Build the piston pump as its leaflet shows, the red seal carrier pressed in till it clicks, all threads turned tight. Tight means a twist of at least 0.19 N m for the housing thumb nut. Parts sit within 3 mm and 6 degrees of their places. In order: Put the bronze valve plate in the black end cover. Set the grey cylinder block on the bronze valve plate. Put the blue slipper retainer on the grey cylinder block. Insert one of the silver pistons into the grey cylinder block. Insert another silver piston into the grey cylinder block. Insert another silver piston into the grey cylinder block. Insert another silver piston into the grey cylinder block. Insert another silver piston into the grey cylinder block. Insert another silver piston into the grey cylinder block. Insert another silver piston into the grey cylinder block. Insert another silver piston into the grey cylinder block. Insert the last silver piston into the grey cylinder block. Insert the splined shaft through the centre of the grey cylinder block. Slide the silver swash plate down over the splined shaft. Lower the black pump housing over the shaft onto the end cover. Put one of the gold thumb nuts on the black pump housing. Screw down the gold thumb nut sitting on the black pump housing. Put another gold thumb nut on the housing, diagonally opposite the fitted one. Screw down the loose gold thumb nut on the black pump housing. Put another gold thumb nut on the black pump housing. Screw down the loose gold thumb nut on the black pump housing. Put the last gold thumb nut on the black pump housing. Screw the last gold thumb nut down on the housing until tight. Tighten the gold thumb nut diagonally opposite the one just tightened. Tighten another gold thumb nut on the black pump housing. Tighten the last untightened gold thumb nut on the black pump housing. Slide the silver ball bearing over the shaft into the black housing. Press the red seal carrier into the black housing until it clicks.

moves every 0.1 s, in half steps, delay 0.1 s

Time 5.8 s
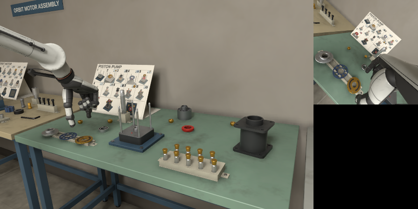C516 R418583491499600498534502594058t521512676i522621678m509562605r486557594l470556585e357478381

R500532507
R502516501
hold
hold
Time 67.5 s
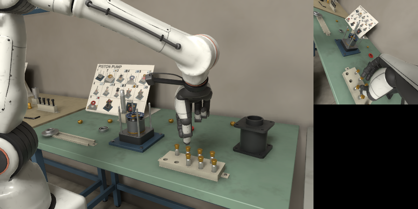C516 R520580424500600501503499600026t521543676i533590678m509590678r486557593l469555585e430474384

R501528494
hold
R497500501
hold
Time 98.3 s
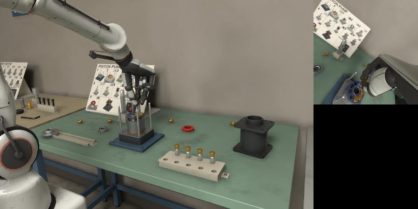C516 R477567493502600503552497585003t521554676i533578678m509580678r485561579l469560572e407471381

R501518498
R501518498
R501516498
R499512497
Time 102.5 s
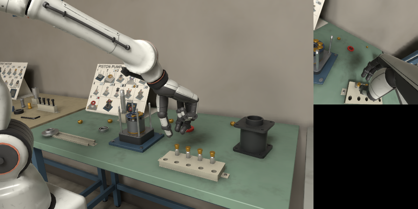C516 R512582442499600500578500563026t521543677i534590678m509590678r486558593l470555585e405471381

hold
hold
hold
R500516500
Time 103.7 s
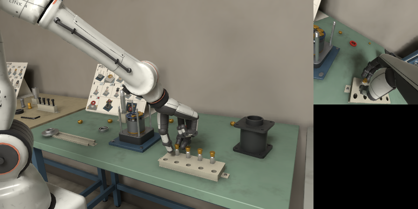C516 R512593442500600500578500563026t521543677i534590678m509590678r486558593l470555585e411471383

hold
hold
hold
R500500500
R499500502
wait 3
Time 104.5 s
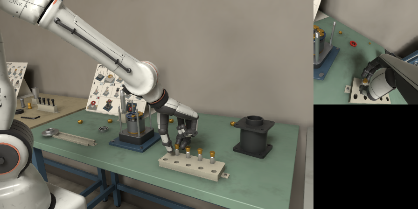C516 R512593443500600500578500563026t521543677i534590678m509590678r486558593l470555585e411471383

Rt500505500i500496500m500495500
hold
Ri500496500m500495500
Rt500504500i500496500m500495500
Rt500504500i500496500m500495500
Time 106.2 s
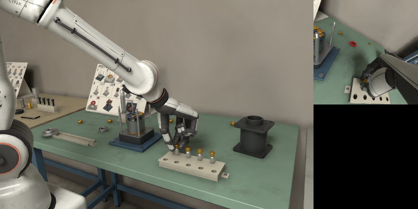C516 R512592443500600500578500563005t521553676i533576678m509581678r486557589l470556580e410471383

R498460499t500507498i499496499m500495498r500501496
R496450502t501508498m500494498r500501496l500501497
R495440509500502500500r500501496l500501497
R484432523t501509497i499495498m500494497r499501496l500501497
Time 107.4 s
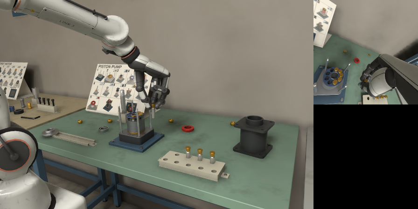C516 R490561472501600499585500553002t522554676i533575677m508581678r486560580l469559572e400472373

R440478578502508501500
R444484576501506503500
R449490567501504503500
R459500555501502503500
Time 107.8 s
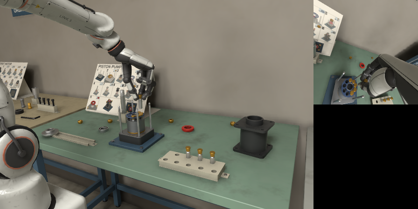C516 R478557488501600500588499548002t522554676i533575677m508581678r486560580l469559572e406471378

R469510540
R479518527502500501500i500497499m500493497r499501499
R488526512
R496522502
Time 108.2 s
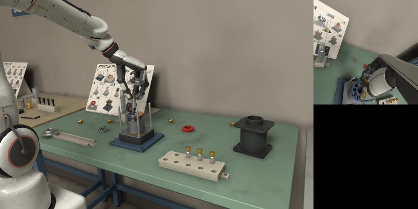C516 R473561495501600500588499548002t522554676i534575677m508581678r486561579l469559572e408471382

R501512498
Rt499508498
Rt499505498i499499499m500494497
Ri499500500
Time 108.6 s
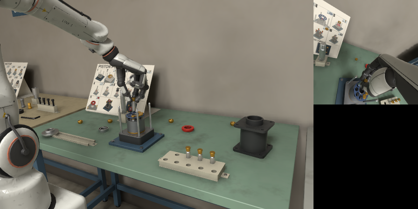C516 R473563495500600500588500548002t521554676i533574677m508581678r485561579l469559572e408471383

hold
hold
hold
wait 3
R499500497499500495500
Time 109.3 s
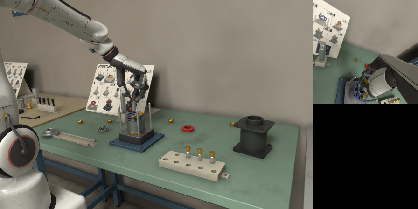C516 R473563495500600500588500548003t521553676i533575677m509580677r485561579l469559572e408471382

R497504498499500490500
R496508500
R498510499
R501510498501500498500
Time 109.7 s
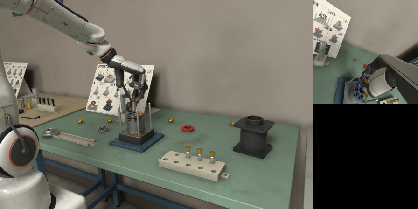C516 R472564495505600500588496548003t521553676i533575677m509580677r485561579l469559572e408471382

R501510498
R501512498
R501514498
R501516498
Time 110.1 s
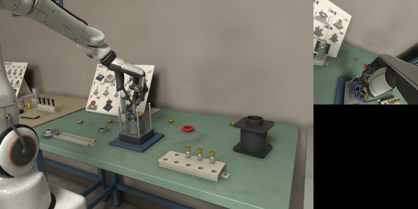C516 R473567495506600500588495548003t521553676i533575677m509580677r485561579l469559572e408471383

R501516498
R501516498
R499514497
R499512497
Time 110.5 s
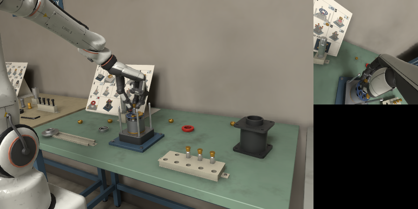C516 R473571495506600500588495548003t521553676i533575677m509581677r485561579l469559572e409471384

R498510499
hold
R501500498t498505499i500499500
hold
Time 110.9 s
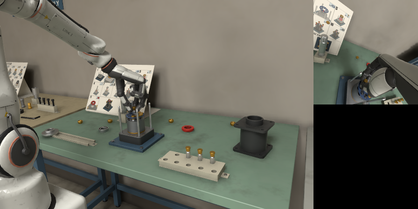C516 R472573495506600500588495548003t521553676i533575677m509581677r485561579l469559572e409471385

hold
Rt499504499m500495498
Rt500502499m500498499
Rt500499500i500501500m500501500
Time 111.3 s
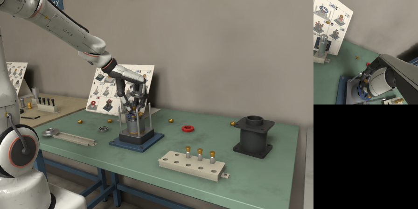C516 R473573495506600500588495548004t521553676i533575678m509581678r485561579l469559572e409471385

Rt500499500i500502500m500501500
Rt500498500i500503500m500502500
Rt500497500i500503500m500502500
Rt500494500i500508500m500506500r500499502l500499502
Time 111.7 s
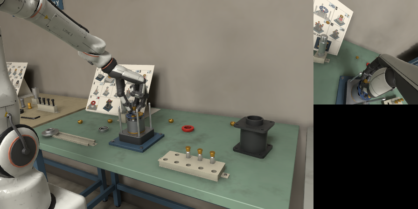C516 R473573495506600500588495548009t521550676i533578678m509583678r485561579l469559572e409471385

Rt500492500i500512500m500508500
Rm500506500r500497509l501497507
Rt500497500m500502500r500498506l501498505
R501496498l502497505
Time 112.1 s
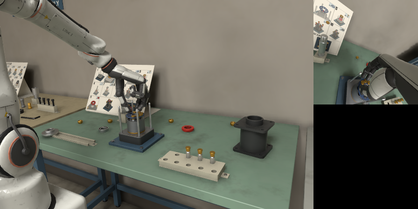C516 R473573495506600500588495548026t521543676i533589678m509591678r486558586l469556578e409471385

R501484498r500500503l501498504
R501470498
R506458490r500500503
R515456479r500500503l501501502
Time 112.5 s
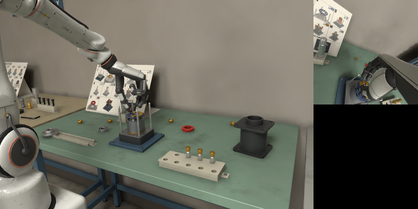C516 R473567494506600500588495548026t521543676i533590678m509590678r486557590l470554582e408471383

R533460459499498502500r500500503
R549472441499496502500r500500503l500501502
R561486429501494503500
R565496422501494503500
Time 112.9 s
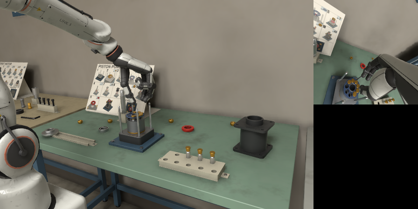C516 R483561483504600500586497551026t521543676i533590678m509590678r486557593l469555584e404472375

R567506419500494500500
R567510419500494500500
R569516418499494502500
R568520420497492501500
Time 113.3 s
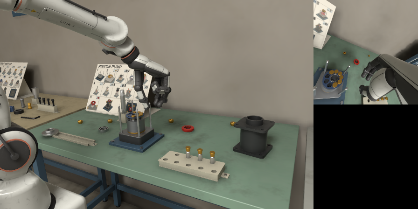C516 R497563465502600501583498555026t521543676i533590678m509590678r486557593l469555584e399472374

R565522422498492499500
R565526422500494500500
R565532422500494500500
R560538426498494499500
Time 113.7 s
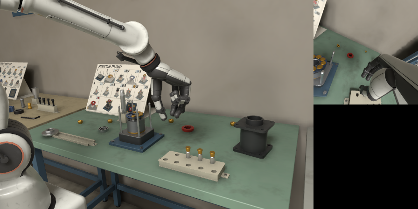C516 R511569448500600501580499560026t521543676i533590678m509590678r486557593l469555584e401471379

R551548437498496499500
R539552453498498499500
R522550471
R509544484
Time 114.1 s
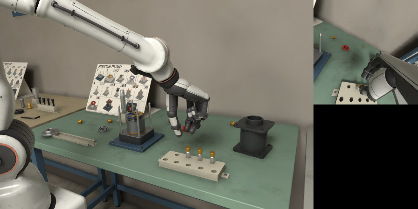C516 R520580437500600501578500562026t521543676i533590678m509590678r486557593l469555584e410471383

R503526495498500499500
R500510500
hold
hold
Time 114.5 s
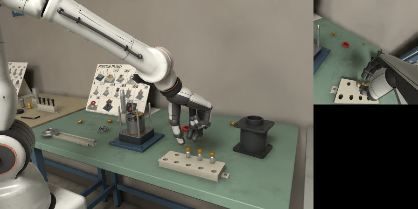C516 R521584437500600500578500562026t521543676i533590678m509590678r486557593l469555584e412471383

hold
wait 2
R497498501
hold
hold
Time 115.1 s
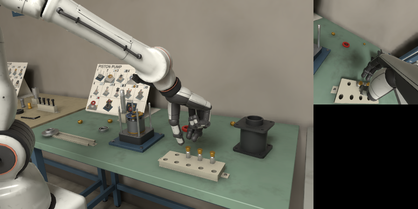C516 R520584437500600500578500562026t521543676i533590678m509590678r486557593l469555584e411471383

R500500500
hold
R500502500
R500514500
R500526500
R500530500498498499500
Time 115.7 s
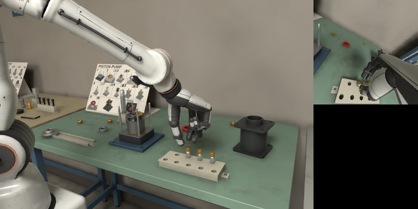C516 R521587437500600500578500562026t521543676i533590678m509590678r486557593l469555584e413471384

R499528497
R499522497
R498516499
R500510500
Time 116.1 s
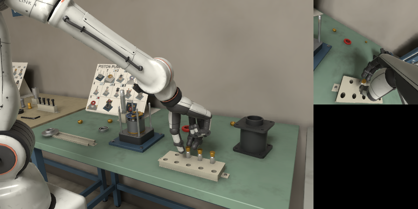C516 R521592437500600500578500563026t521543676i533590678m509590678r486557593l469555584e416472385

hold
hold
hold
Rt500505500i500497500m500495500
hold
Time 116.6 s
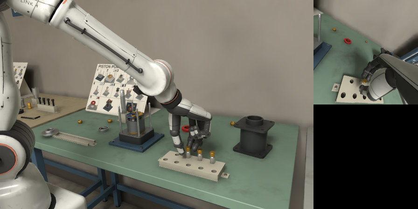C516 R521593437500600500578500563024t521543676i533589678m509589678r486557593l469555584e416472385

Ri500497500m500495500
Rt500504500i500496500m500495500
Rt500504500m500495500
Rt500504500i500496500m500495500
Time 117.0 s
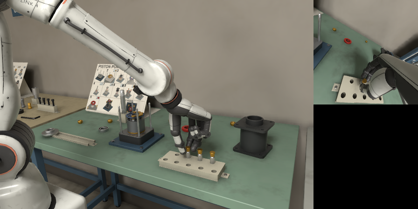C516 R521592437500600500578500563012t521549676i533584678m509582678r486557593l469555584e416472385

Rt500504500i500496500m500495500
Rt500501500i500496500m500499500
Ri500501500m500499499
Rt501506498i500499499m500498498r500500499l501500499
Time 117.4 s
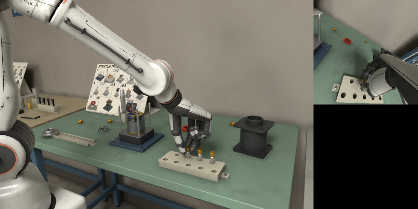C516 R521592437500600500578500563009t521550677i534582678m509579678r486557593l469555584e416472385

Rt501511497i499497499m500495498r500500496l501501496
Rt501512496i499494498m500494497
R498492499m500495498r500500496l501501496
R498478499i499493498m500495498r500500496l501501497
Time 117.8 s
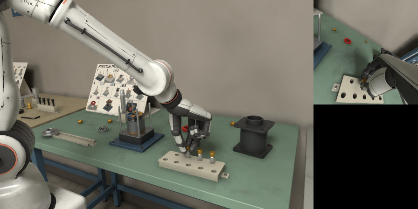C516 R521592437500600500578500563004t522554676i534582678m509578677r486557589l470556580e416472385

R500464500r500501496l501501497
R500456500r500501496l500501497
R493444508500502500500r500501496l500501497
R481434517500504500500
